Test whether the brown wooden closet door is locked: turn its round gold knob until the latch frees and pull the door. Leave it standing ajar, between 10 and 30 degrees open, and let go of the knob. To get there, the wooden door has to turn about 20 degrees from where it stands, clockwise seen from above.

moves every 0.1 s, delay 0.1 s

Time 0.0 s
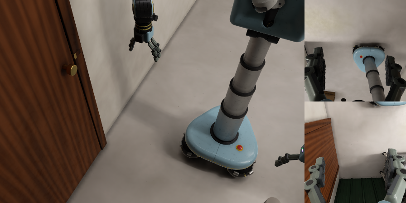C553 R493710473500600500591500457104e490608539 L617710340500600500410500543104e649680408

hold
R495501502500497501500
R488503505501493503500
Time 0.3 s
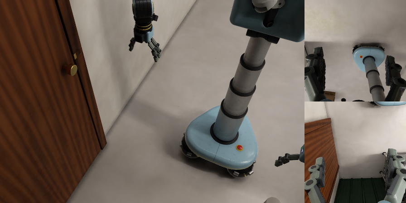C553 R493710473500600500591500458104e490608539 L617710340500600500410500543104e649680408

R479505509501489505500 L500499501
R473506511502486507500
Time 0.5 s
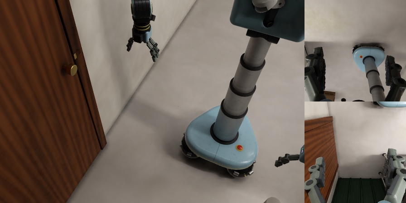C553 R490710474497600500593503464104e490610541 L617710340500600500410500543104e649680408

R470507511502484508500
R469507511503483509500
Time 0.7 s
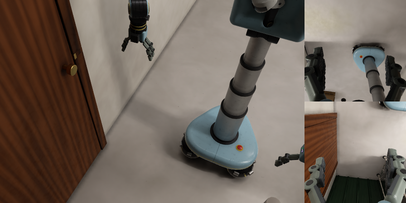C553 R484712477492600501596508474104e490615545 L617710340500600500410500543104e649680408

R470508510503483510500
R470507509503483510500
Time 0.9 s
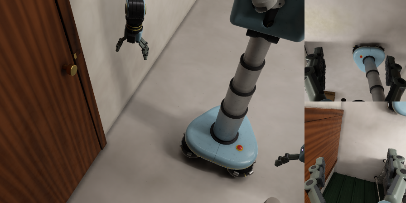C553 R478713478486599501598514486104e489621549 L617710340500600500410500543104e649680408

R470508509504483510500
R470508508504483510500e502523508
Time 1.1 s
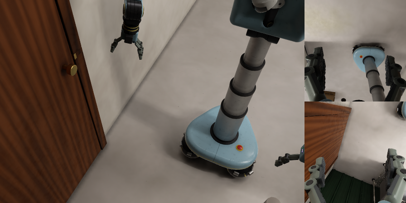C553 R472715480480598501598520498104e490628553 L617710340500600500410500543104e649680408

R470507508505484510500e505538512
R470507506505484510500e508548514
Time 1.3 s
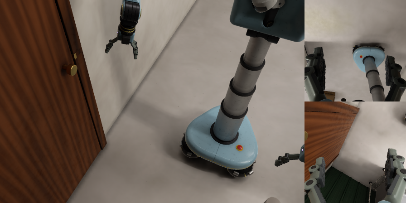C553 R465717481473596501596527511104e490632554 L617710340500600500410500543104e649680408

R470508506506484510500e509546509
R470509505506485510500
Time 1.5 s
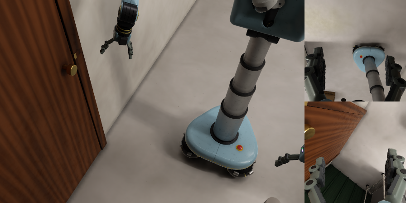C553 R459718483467594501592532522104e492642557 L617710340500600500410500543104e649680408

R471509503507485511500
R471508502508485511500
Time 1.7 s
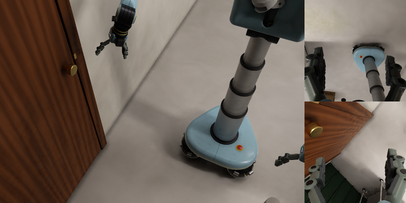C553 R453720483460592501587537533104e493650559 L617710340500600500410500543104e649680408

R471508502509486511500
R470508502509486511500
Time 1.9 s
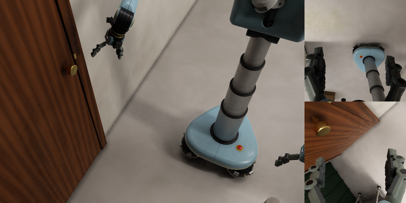C553 R447722484454589502580541545104e495659559 L617710340500600500410500543104e649680408

R471509501509487511500
R472508499510487511500
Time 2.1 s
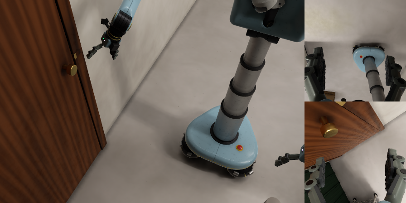C553 R441724484447585503572543555104e498666557 L617710340500600500410500543104e649680408

R472508498511488510500
R473507497512488510500
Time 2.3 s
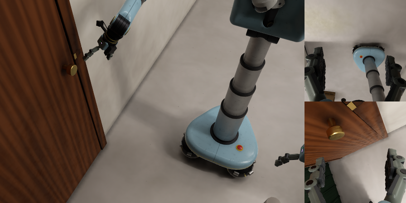C553 R435725484441581504563543564104e500673555 L617710340500600500410500543104e649680408

R474507497512488510500
R475506496512488511500
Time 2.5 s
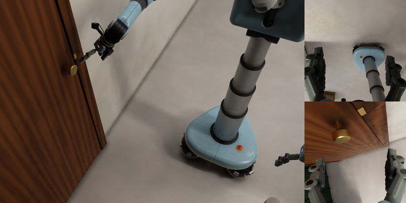C553 R429727483436576506555541573104e502679552 L617710340500600500410500543104e649680408

R478505496511490509500
R483504496510492507500
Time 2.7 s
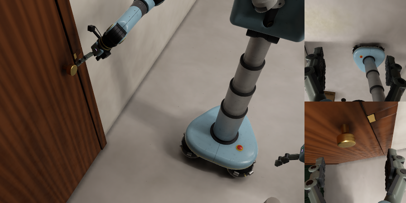C553 R424729482430571507546538580104e504684548 L617710340500600500410500543104e649680408

R489502497506495505500
hold
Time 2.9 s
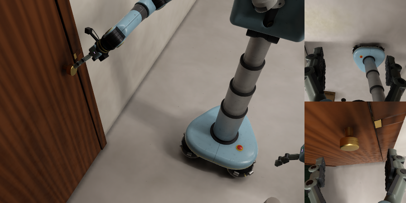C553 R421729482427568508541534585104e506687545 L617710340500600500410500543104e649680408

R499499499
R501499500500500501500
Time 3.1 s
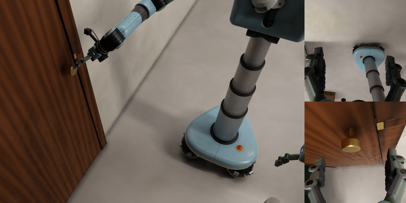C553 R420730482426567508540534585104e507688544 L617710340500600500410500543104e649680408

hold
R500500500500500500493
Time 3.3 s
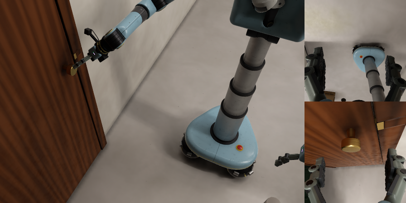C553 R420729482426566508539534585104e507688544 L617710340500600500410500543104e649680408

R494504499
R484511497500500500487
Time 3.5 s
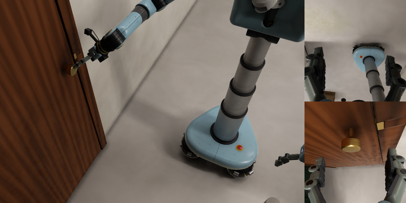C553 R420730481426567508539534585101e507688544 L617710340500600500410500543104e649680408

R475518496
R471523496500500501493
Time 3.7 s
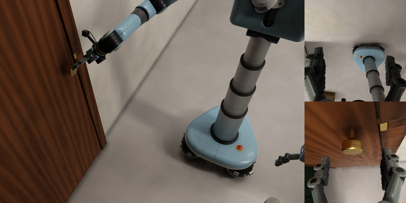C553 R416733481426567508540534585091e507690541 L617710340500600500410500543104e649680408

R472522498
R478519500499500501492
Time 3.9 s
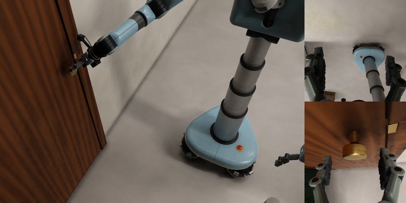C553 R409738480426566508540534585084e507692534 L617710340500600500410500543104e649680408

R484514501
R490510502500499500500
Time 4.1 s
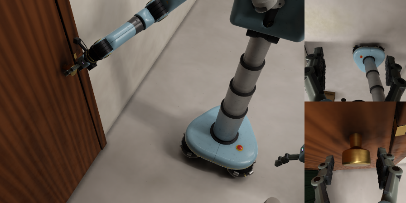C553 R405741480425566508540534585077e507692529 L617710340500600500410500543104e649680408

R494505501
hold
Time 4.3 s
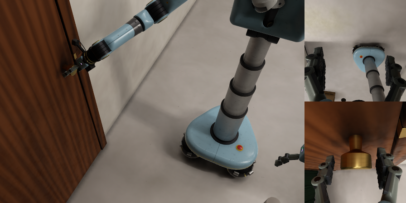C553 R403743480426566508539534586077e507692526 L617710340500600500410500543104e649680408

hold
R501499501500500500460
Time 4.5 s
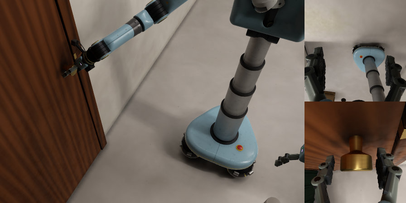C553 R403743480426566507539534586077e507692525 L617710340500600500410500543104e649680408

R500499501500500500460
R500499500500500500460
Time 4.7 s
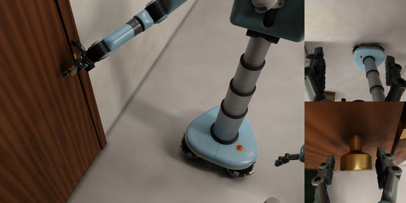C553 R403743480426566507539534586073e507692525 L617710340500600500410500543104e649680408

R500499500500500500460
R501500500500500500460
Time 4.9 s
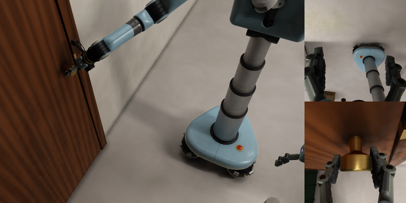C553 R403744481426567508539534586052e507691525 L617710340500600500410500543104e649680408

R500499499500500501490
R500499499499500501490
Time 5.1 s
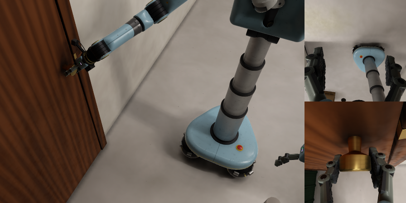C553 R403744481426567508539534586052e507692525 L617710340500600500410500543104e649680408

R500499499499500500490
hold
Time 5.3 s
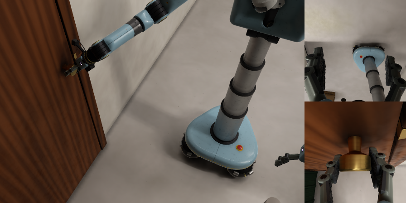C553 R403743481425566508539534585051e507692525 L617710340500600500410500543104e649680408

hold
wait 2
R499499499496500502500
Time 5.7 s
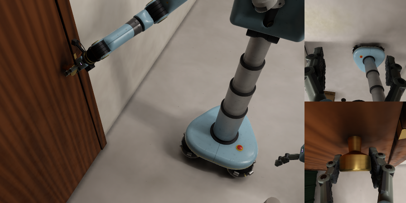C553 R403744481426566508539534585051e507692525 L617710340500600500410500543104e649680408

R499499498491500505500
R499498498486500507500
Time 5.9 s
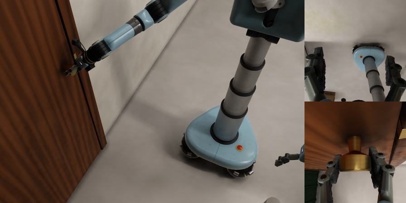C553 R403743481425565506539537584051e507692526 L617710340500600500410500543104e649680408

R499498498483500508500
R499498498482500508500
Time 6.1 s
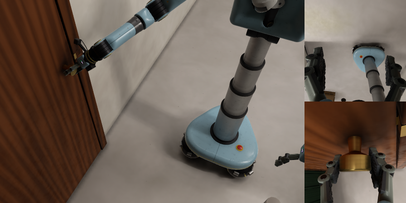C553 R403743480421562499537548580052e508692530 L617710340500600500410500543104e649680408

R499498498482500509500
R499498499483500509500
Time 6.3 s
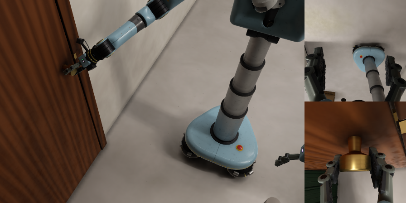C553 R403743480418556491534560573052e508692534 L617710340500600500410500543104e649680408

R499498499483500508500
R499498499483500508500
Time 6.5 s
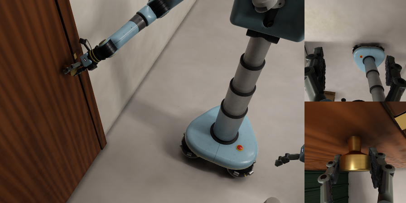C553 R402743479415550485530570565052e509693538 L617710340500600500410500543104e649680408

R499498499482500509500
R499498499483500508500
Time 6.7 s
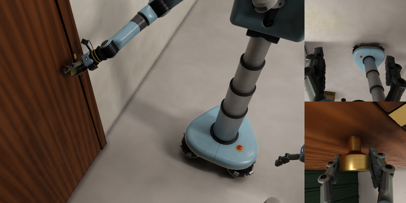C553 R402742479412543479526579556052e510694540 L617710340500600500410500543104e649680408

R501498498485500507500
R508498495489501505500
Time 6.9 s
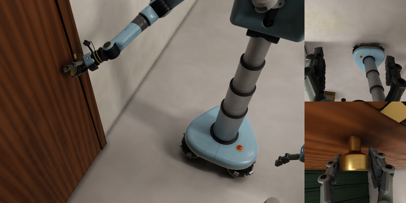C553 R402742479410535475521586546052e512695541 L617710340500600500410500543104e649680408

R516499491493502503500
R528499484497505501500
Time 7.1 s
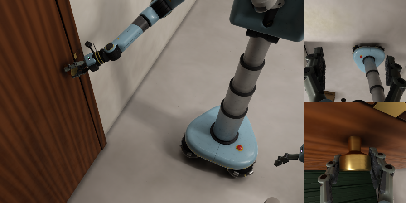C553 R404742478409531473519590540052e513696542 L616710341500600500410500543104e649680408

R537499478500506500500
R540500475505507497500
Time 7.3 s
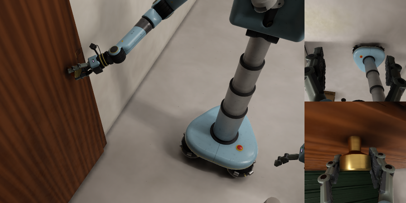C553 R410742475408530477520590538052e515698542 L617710340500600500410500543104e649680408

R536501476511506493500
R533501477514506490500
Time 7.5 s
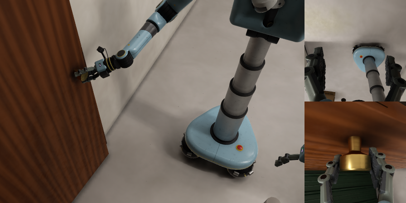C553 R418742469407534483524588542052e519701540 L617710340500600500410500543104e649680408

R532502477515506489500
R532501475514506489500 L501499500
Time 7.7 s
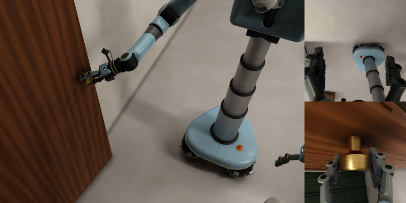C553 R425742465409541491532581550052e522704536 L617710340500600500410500543104e649680408

R533501475514506489500
R533501474514506488500 L502500500
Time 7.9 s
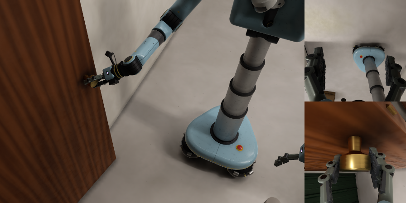C553 R431743461412548500540572556051e525707529 L617710340500600500410500543104e649680408

R532501473514506488500
R532501473513506487500
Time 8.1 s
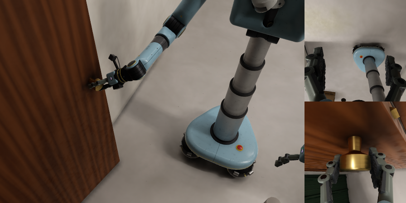C553 R438743456417554509548563562051e528709520 L617710340500600500410500543104e649680408

R531501472513506487500
R528501474512505488500
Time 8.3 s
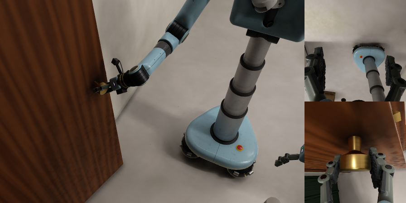C553 R444743451422560518555552565051e531709510 L617710340500600500410500543104e649680408

R525501477509505490500
R518500483507503492500
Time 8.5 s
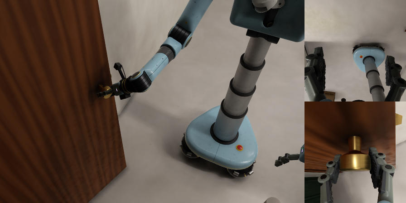C553 R449743446427563527562542566051e533707500 L617710340500600500410500543104e649680408

R512500489504502494500
R506500496
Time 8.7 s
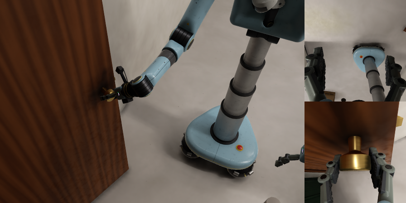C553 R452743442431565531565538566052e534705493 L617710340500600500410500543104e649680408

R503500499503500497500
hold
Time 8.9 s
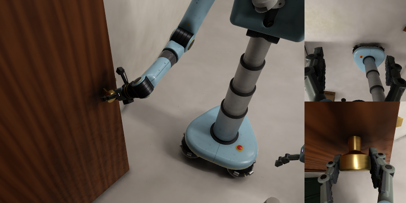C553 R453743442431566531565537566052e535704492 L617710340500600500410500543104e649680408

hold
hold
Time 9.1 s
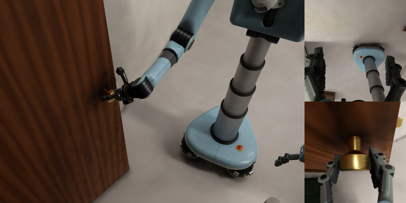C553 R453743442432566532566536566052e535704491 L617710340500600500410500543104e649680408

hold
hold
R502500500
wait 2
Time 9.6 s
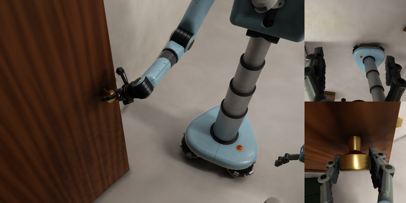C553 R453743441432566532566536566052e535704491 L617710340500600500410500543104e649680408

R502500501
hold
R502500501501499499522
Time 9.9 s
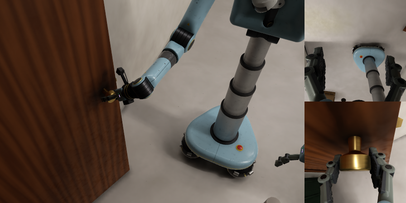C553 R453743441432566532566536566052e535704491 L617710340500600500410500543104e649680408

hold
hold
